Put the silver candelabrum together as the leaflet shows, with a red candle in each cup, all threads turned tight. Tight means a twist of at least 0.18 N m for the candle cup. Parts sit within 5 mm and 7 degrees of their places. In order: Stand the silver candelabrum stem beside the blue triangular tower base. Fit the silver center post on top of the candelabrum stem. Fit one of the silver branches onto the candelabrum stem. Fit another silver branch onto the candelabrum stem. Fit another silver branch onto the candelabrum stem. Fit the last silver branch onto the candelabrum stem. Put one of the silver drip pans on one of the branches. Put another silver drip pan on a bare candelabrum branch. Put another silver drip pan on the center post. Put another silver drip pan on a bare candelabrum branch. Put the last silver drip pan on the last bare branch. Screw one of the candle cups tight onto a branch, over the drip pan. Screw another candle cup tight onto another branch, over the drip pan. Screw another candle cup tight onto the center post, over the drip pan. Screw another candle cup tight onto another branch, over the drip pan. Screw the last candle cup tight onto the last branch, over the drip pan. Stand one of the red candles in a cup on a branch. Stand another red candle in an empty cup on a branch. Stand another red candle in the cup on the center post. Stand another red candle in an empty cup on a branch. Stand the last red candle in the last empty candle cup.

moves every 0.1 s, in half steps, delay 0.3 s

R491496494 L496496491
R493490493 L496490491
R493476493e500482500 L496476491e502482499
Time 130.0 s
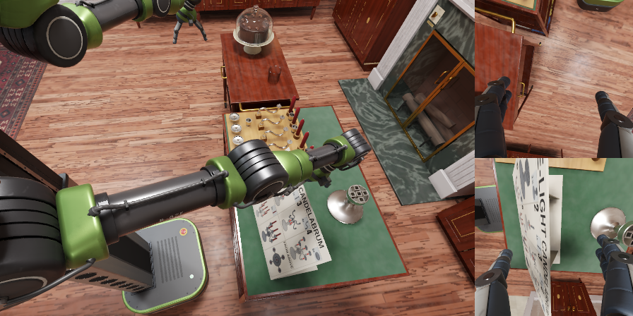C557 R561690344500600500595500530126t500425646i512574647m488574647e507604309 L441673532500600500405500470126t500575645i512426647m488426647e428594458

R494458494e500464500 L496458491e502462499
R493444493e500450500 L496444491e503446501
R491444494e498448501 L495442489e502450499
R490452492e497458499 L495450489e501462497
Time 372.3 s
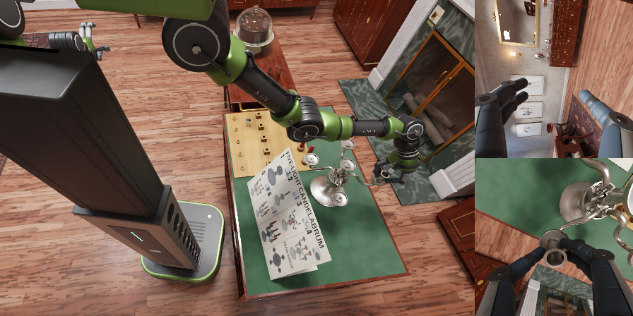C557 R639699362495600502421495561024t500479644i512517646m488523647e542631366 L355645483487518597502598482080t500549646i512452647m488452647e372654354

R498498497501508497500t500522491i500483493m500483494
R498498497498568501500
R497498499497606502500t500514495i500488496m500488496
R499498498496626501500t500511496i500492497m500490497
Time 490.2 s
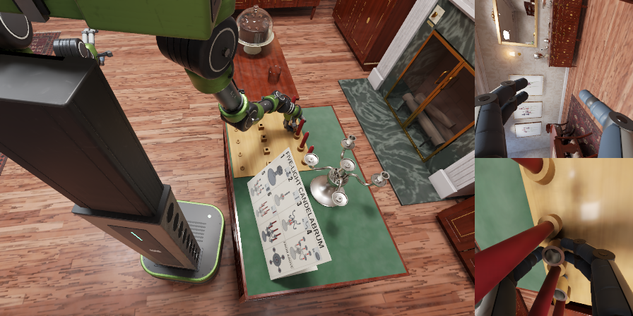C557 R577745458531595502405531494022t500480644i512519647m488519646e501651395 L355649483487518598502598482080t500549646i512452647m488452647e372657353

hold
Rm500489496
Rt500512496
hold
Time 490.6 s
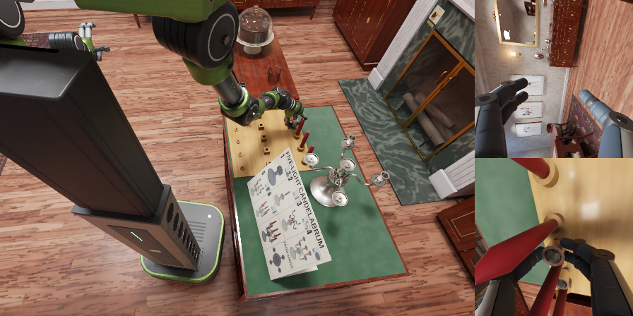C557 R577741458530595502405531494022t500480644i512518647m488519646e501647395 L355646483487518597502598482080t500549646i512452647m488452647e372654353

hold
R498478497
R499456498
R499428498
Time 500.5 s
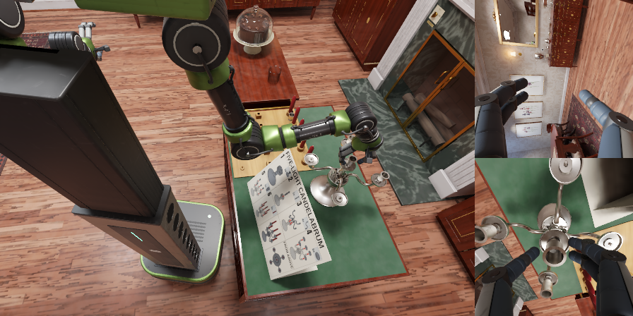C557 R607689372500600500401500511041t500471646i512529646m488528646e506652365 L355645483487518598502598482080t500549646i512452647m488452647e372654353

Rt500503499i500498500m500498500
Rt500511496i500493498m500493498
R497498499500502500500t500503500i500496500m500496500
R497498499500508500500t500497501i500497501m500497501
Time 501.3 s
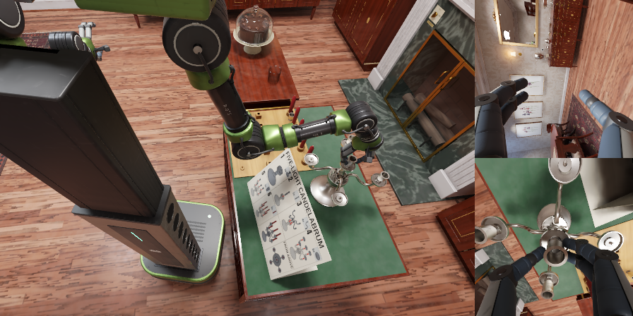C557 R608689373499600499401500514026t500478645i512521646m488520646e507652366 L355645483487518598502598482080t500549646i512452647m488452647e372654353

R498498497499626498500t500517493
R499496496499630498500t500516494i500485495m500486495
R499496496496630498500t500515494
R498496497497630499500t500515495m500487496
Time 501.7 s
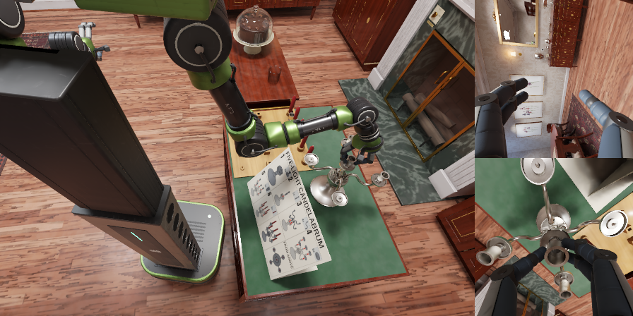C557 R607690372498600500420498559020t500483644i512520646m488519646e512650368 L355645483487518598502598482080t500549646i512452647m488452647e372654353

R498496497497622499500t500511496i500490497m500490497
R498496497497582499500t500504499i500496499m500497499
R498496497498528501500t500500499i500501500m500501500
R496498498500464500500t500499500i500502500m500501500
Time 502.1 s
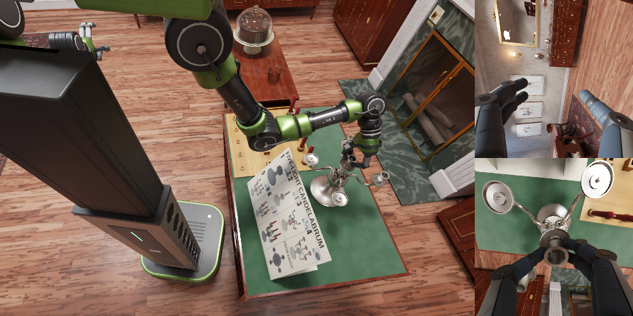C557 R607690372500600501481499598020t500482644i512519646m488519646e522645372 L355646483487518598502598482080t500549646i512452647m488452647e372654353

R497498499501416502500i500501500
R497498499500386500500
R498498501500374500500
R499498498500372500500t500501499
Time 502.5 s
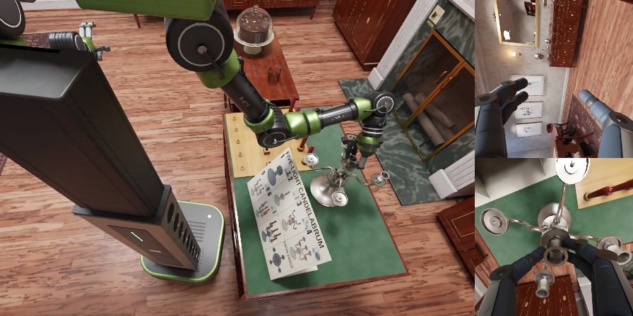C557 R608690372500600500492500600024t500480644i512522646m488520646e521645371 L355645483487518598502598482080t500549646i512452647m488452647e372654353

R500498500501370497500i500499500
R499498498501370497500t500502499
R499496498501378497500t500497501i500501500m500501500
Rt500507498i500493498m500494498
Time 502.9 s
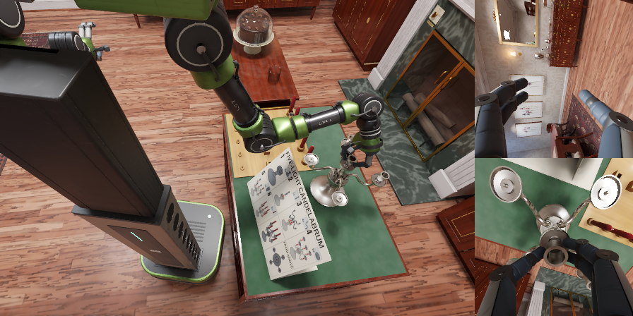C557 R607690372498600500430499571025t500480644i512522646m488520646e512650368 L355646483487518597502598482080t500549646i512452647m488452647e372654354

R499496498502474496500t500517493i500485495m500486495
R497498499502536499500t500524489i500480493m500480493
R498498497502584499500
R498498497499614498500
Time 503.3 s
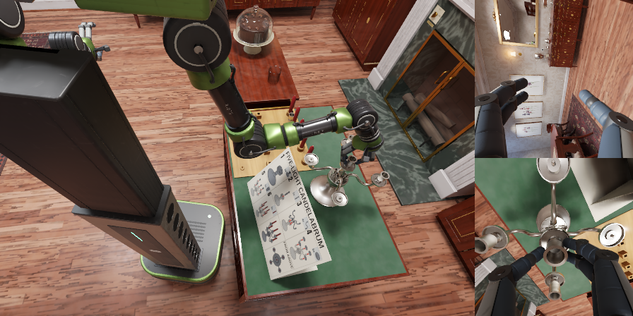C557 R608690372499600499402499519022t500481644i512520646m488519646e507652366 L355645483487518598502598482080t500549646i512452647m488452647e372654353

R498498497499626498500t500520491
R499498496497630499500t500520492i500483494m500484494
R499498496497630499500t500519492i500484494
R498498497497630499500
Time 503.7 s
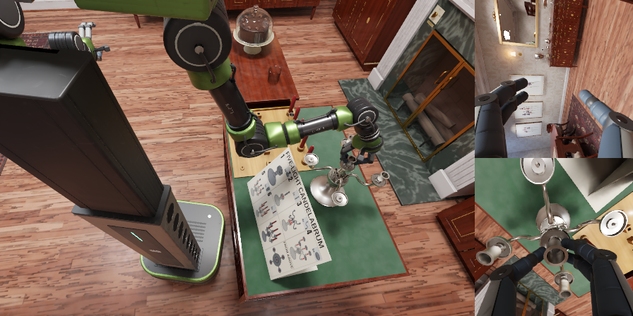C557 R607690372499600501420499560019t500482643i512519646m488518645e511650368 L355645483487518598502598482080t500549646i512452647m488452647e372654353

R498496497497622499500t500514495i500488496m500488496
R498496497497580499500t500505499i500496499m500496499
R498496497497528499500t500499500i500501500m500501500
R499498498498464501500
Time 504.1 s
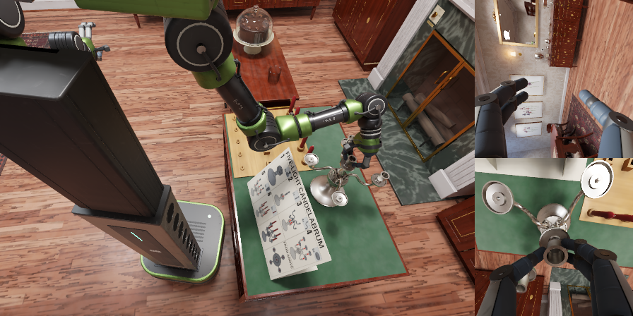C557 R607690372499600501481499598020t500482643i512519646m488518645e522645372 L355646483487518598502598482080t500549646i512452647m488452647e372654353

R497498499500416500500
R497498499501386502500
R497498499500374500500
R499498498500370500500t500502500m500499500
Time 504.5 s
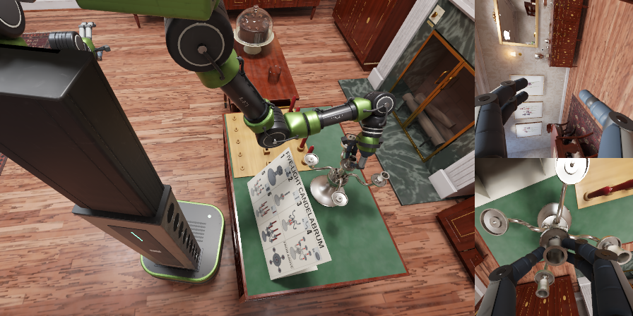C557 R608690372499600500492500600024t500480644i512521646m488520646e521645372 L355645483487518597502598482080t500549646i512452647m488452647e372654353

R500498500501370497500t500502499
R500498500501370497500t500503499i500499500
R500496500502378496500t500501500
Rt500511497i500490497m500491497
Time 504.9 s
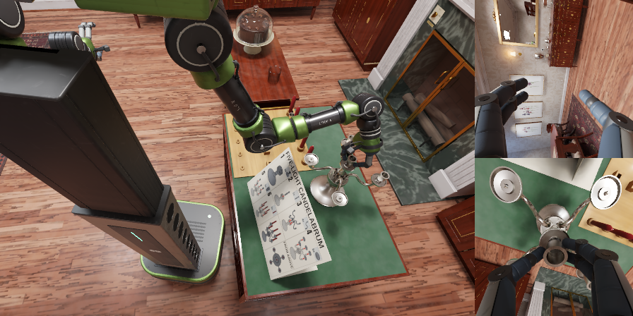C557 R607690372498600500429499571024t500480644i512521646m488520646e512650368 L355646483487518597502598482080t500549646i512452647m488452647e372654354

R499496498502474496500t500520492i500483494m500483494
R498498497501536497500t500523490i500481493m500481493
R498498497500584500500t500520491i500483494m500482494
R498498497500614500500t500514495i500488496m500487496
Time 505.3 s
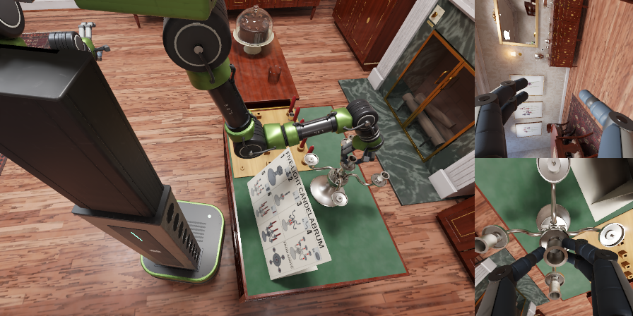C557 R608690372499600499402499519021t500481644i512520646m488519646e507652366 L355645483487518598502598482080t500549646i512452647m488452647e372654353

R499498498499626498500t500513495m500488496
R498498497497630499500t500514494m500487495
R498498497497630499500t500516494i500487496m500486495
R498498497497630499500
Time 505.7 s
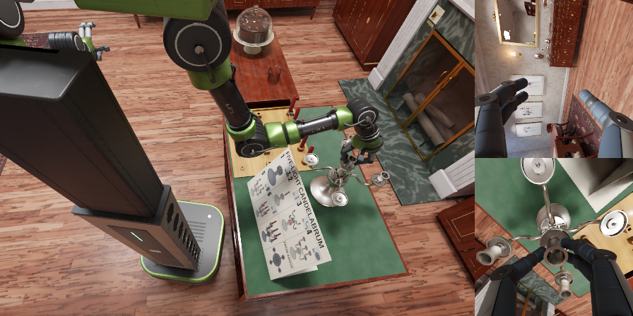C557 R607690372499600501420498560020t500482644i512519646m488518646e512650368 L355645483487518598502598482080t500549646i512452647m488452647e372654353

R498498497497622499500t500512496i500490497m500489497
Rt500504499i500496499m500496499
R498498497498528501500t500499500i500501500m500501500
R498498497498464501500
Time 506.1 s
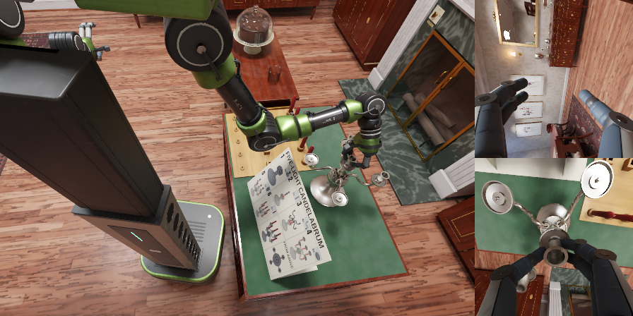C557 R607690372500600501481499598020t500482644i512519646m488518646e522645372 L355646483487518598502598482080t500549646i512452647m488452647e372654353

R497498499501416502500
R497498499500386500500
R497498499500376500500
R499498498499372498500
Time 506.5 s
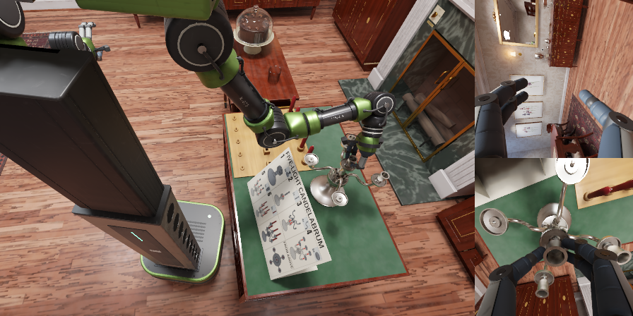C557 R608690372500600500492500600024t500480644i512521646m488520646e521645371 L355646483487518597502598482080t500549646i512452647m488452647e372654353

R500498500501370497500t500502499
R498498501501370497500
R498498501501378497500t500501500i500498500m500498500
Rt500511497i500490497m500490497
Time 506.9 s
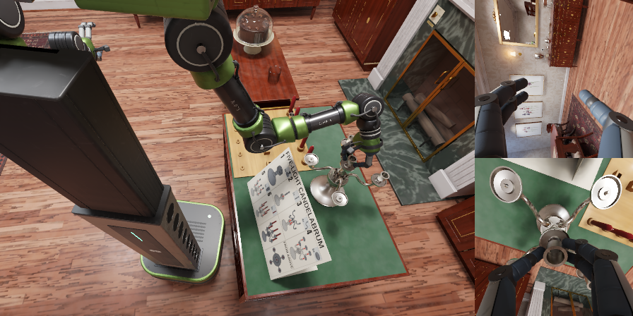C557 R607690372498600500430499571024t500480644i512521646m488520646e512650368 L355646483487518597502598482080t500549646i512452647m488452647e372654354

R499498498501474497500t500521492i500483494m500483494
R498498497502536499500t500523490i500481493m500481493
R498498497502584499500t500518493i500485495m500485495
R498498497500612500500t500512495i500489496m500488496
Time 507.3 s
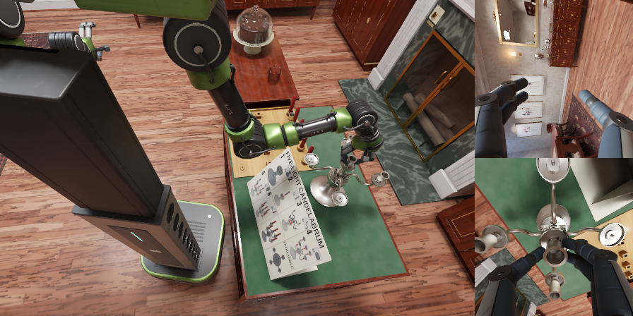C557 R607690373499600499402499519021t500481644i512519646m488518646e507652366 L355645483487518598502598482080t500549646i512452647m488452647e372654353

R501498497499626498500t500512496i500489497
R499498496497630499500t500514495i500488496
R499498496497632499500t500515494i500487496m500486495
R498498497497630499500
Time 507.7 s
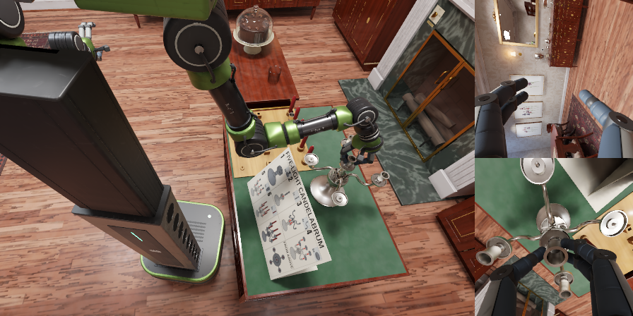C557 R607690372499600501419498559020t500482644i512519646m488518646e511650368 L355645483487518598502598482080t500549646i512452647m488452647e372654353

R498498497497624499500m500487495
R498498497497590499500i500488496m500487496
Rt500514495
Rm500488496
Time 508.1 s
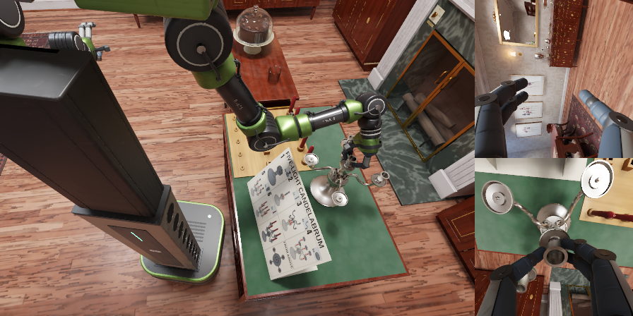C557 R607690372500600501481499598020t500482644i512519646m488518646e522645371 L355646483487518598502598482080t500549646i512452647m488452647e372654353

R496498498
Rt500509497i500493498m500492497
Rt500508497
R498498497500496500500t500504499i500496499m500496499
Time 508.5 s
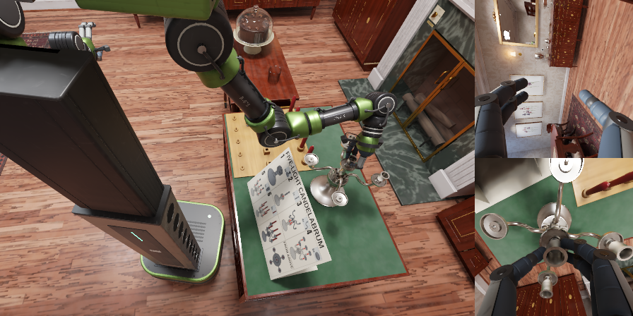C557 R607690372500600500511500599020t500481644i512519646m488518646e525643372 L355646483487518597502598482080t500549646i512452647m488452647e372654353

R499498498500488500500t500501500i500499500m500499500
R499498498500462500500t500499500i500501500m500501500
R497498499500426500500m500501500
R497498499500396500500
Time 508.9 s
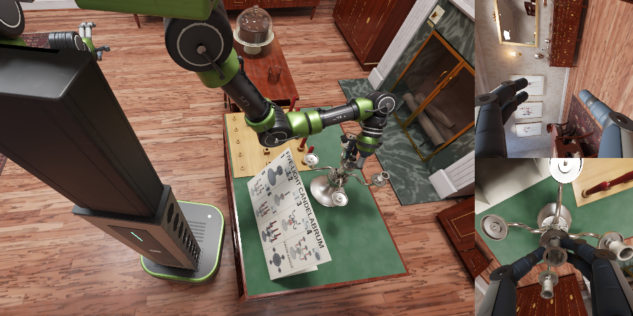C557 R607690372500600500510500600022t500480644i512519646m488518646e525643372 L355645483487518597502598482080t500549646i512452647m488452647e372654353

R497498499500378500500
R499498498500372500500
R499498498500372500500
R498498501501370497500t500502499
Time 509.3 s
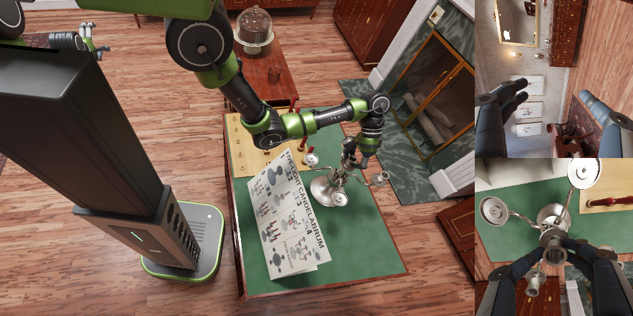C557 R607690372499600500468499595025t500479644i512521646m488520646e517647371 L355646483487518597502598482080t500549646i512452647m488452647e372654354

R498496501501370497500
R499496498502398496500t500502500i500498500m500497500
R501496497501446497500t500512497i500490497m500489497
R498498497501506497500t500521491i500482493m500482493
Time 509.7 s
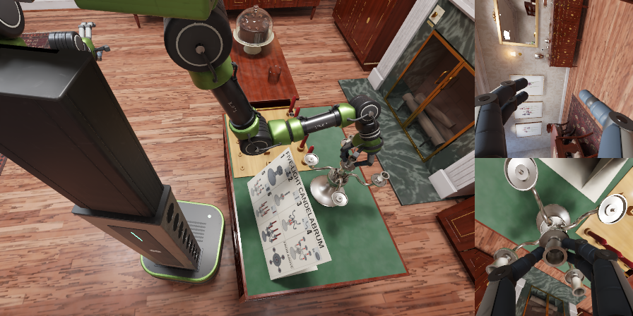C557 R607690372498600500413498548024t500479644i512521646m488520646e509651367 L355645483487518597502598482080t500549646i512452647m488452647e372654354

R498498497499562498500t500521490i500482493
R498498497500600500500t500514495i500487496m500489496
R498496497499620498500t500510497i500489497m500492497
R498496497499628498500t500511496i500488496m500490497
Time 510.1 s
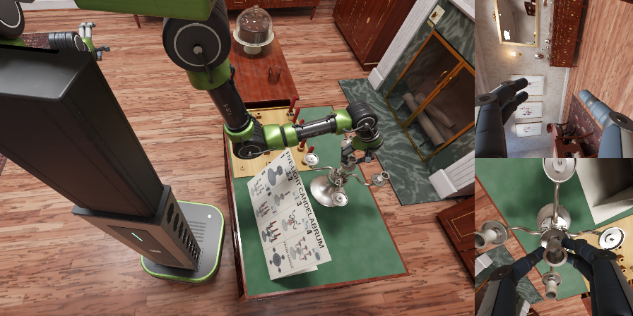C557 R608690372499600500403499524020t500482644i512519646m488517646e508652366 L355645483487518598502598482080t500549646i512452647m488452647e372654353

R498498497497630499500t500513495i500487495m500489496
R499498496497632499500t500516494i500485495m500487496
R498498497497632499500t500515494m500488496
R498496497497604499500t500508497i500493498m500494498
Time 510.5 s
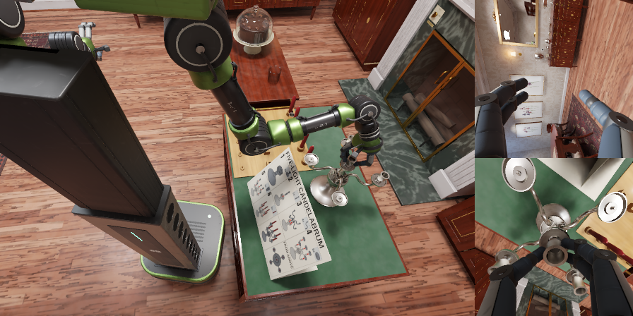C557 R607690372499600501439499579021t500481644i512520646m488517646e515649370 L355646483487518598502598482080t500549646i512452647m488452647e372654353

R498496497497556499500t500499500i500500501m500501500
R498496497498494501500t500499500i500501500m500502500
R497498499500438500500m500501500
R497498499500398500500
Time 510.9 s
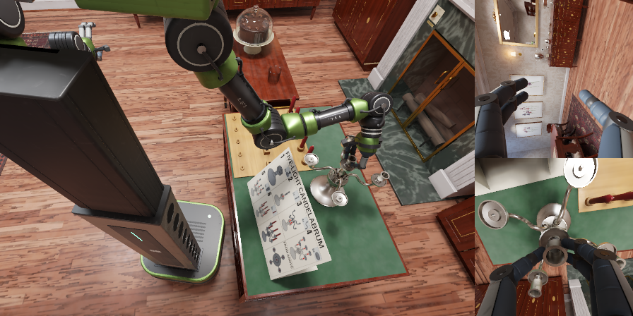C557 R607690372500600500501500600021t500481644i512520646m488517646e524644372 L355645483487518598502598482080t500549646i512452647m488452647e372654353

R497498499500378500500
R499496498500372500500
R499498498500370500500
R500498500501370497500
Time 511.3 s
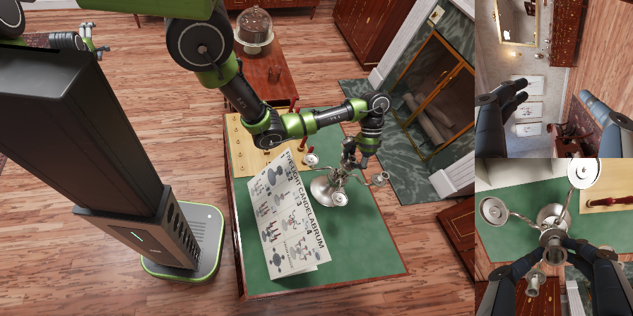C557 R607690372499600500468499595024t500479644i512521646m488519646e517647371 L355646483487518597502598482080t500549646i512452647m488452647e372654353

R500498500502370496500
R499496498502398496500t500502500i500498500m500498500
R501496497502446496500t500512496i500489497m500490497
R499496498501506497500t500521491i500482494m500482493
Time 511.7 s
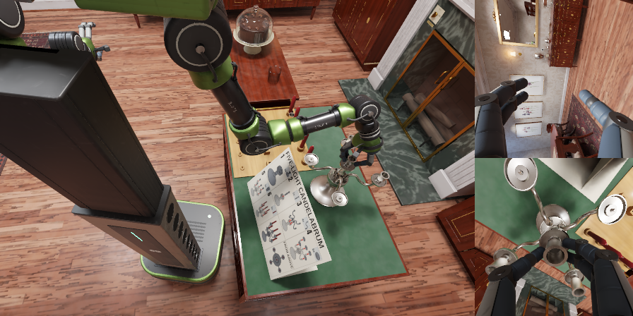C557 R607690373498600500413498549024t500479644i512521646m488519646e509651367 L355645483487518597502598482080t500549646i512452647m488452647e372654354

R499498498499562498500t500522490i500481493m500481493
R499496498499600498500t500519492i500484494m500484494
R498496497499620498500t500512496i500489496m500488496
R499496496499628498500t500513495i500488496
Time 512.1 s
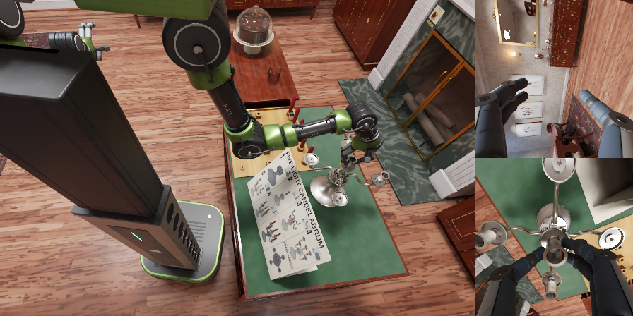C557 R607690372499600500403499525020t500482643i512519646m488517646e508651366 L355645483487518598502598482080t500549646i512452647m488452647e372654353

R499496496499630498500t500511497i500490497m500490497
R499496496497632499500t500512496m500489497
R498496497497632499500t500514495i500489496m500488496
R498496497497604499500t500507497i500494498m500494498
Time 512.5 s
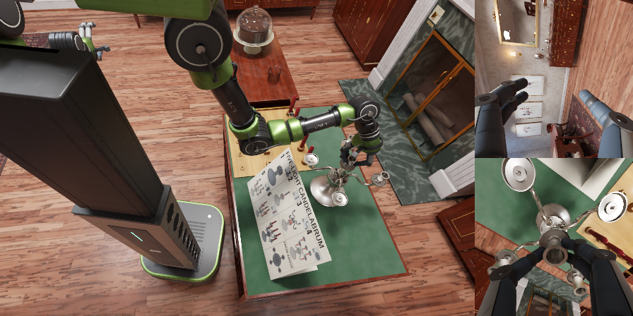C557 R607690372499600501439499579020t500481644i512519646m488517646e515648370 L355646483487518598502598482080t500549646i512452647m488452647e372654353

R498496497497556499500t500500499i500499500m500500499
R498496497498494501500t500499500i500502500m500502500
R496496498500436500500m500501500
R497498499501398502500
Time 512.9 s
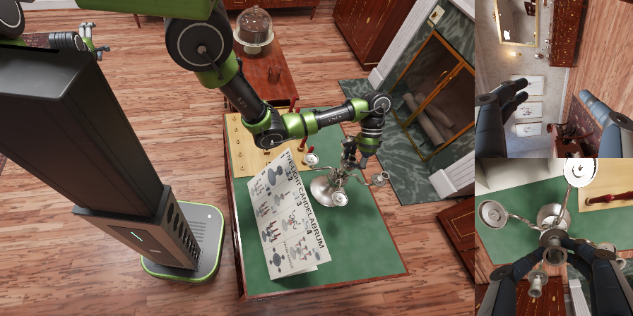C557 R608690372500600500502500600021t500481644i512519646m488517646e524644372 L355645483487518598502598482080t500549646i512452647m488452647e372654353

R497498499500378500500
R497498499500372500500
R499498498501370497500i500499500
R500498500501370497500
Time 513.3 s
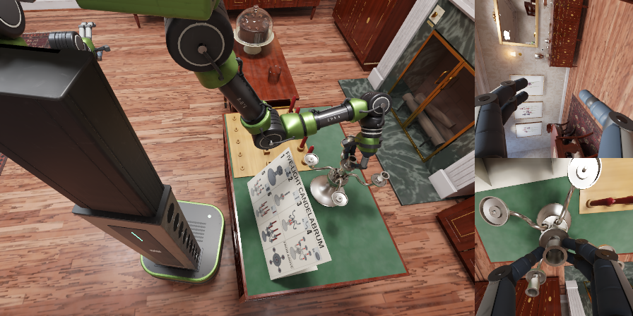C557 R607690372499600500468499595025t500479644i512521646m488519646e518647371 L355646483487518597502598482080t500549646i512452647m488452647e372654353

R500498500501370497500
R499496498501398497500t500503499i500497499m500497499
R499496498502446496500t500513496i500489497m500489497
R499496498501506497500t500522490i500482493m500482493
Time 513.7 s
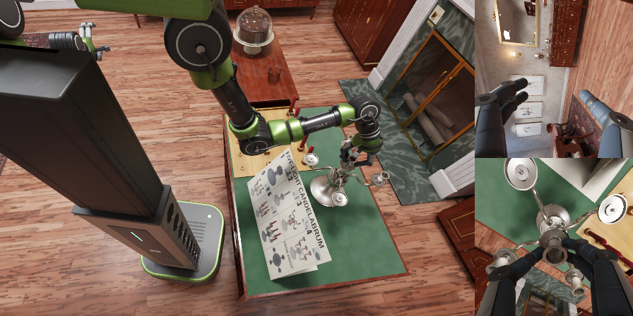C557 R607690372498600500413498549024t500479644i512521646m488519646e509651367 L355646483487518597502598482080t500549646i512452647m488452647e372654353

R498498497501562497500t500523490i500480493m500482493
R498498497499600498500t500519492i500482494m500484494
R498496497499620498500t500513496i500487496m500489497
R498496497499628498500t500512496m500490497
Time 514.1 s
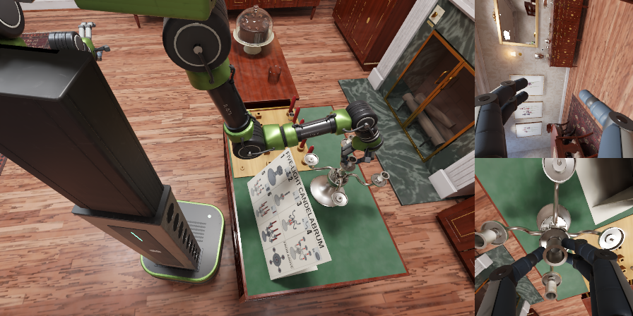C557 R607690372499600499403499525020t500482643i512520646m488516646e508652366 L355645483487518598502598482080t500549646i512452647m488452647e372654353

R499498496499630498500t500512496i500488496m500491497
R499498496497632499500t500513495m500490496
R498498497497630499500t500514495i500487496
R498496497497604499500t500507498i500493498m500495498
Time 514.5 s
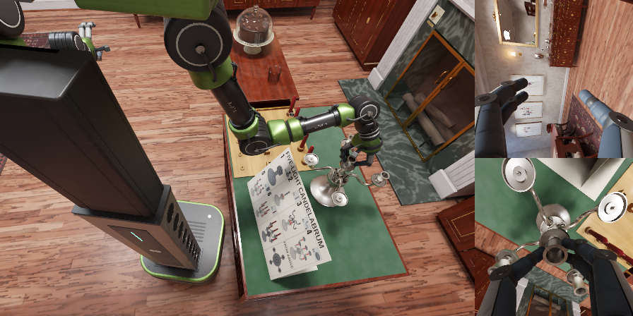C557 R607690372499600501439499579020t500481644i512520646m488516646e515649370 L355646483487518598502598482080t500549646i512452647m488452647e372654353

R498496497497556499500t500499500i500499500m500500501
R499496498498494501500t500499500i500502500m500501500
R497498499500436500500t500499500m500501500
R497498499501398502500
